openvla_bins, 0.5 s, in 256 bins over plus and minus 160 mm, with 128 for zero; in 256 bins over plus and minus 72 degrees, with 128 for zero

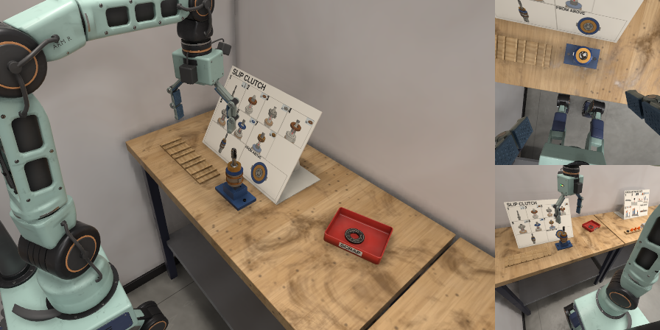R -105 -101 842, 1 79 62, 90 27 -36, 138. Base. Camera 722, 0 -79 -61

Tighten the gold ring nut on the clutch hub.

119 128 120 128 128 128 255 128 128 128
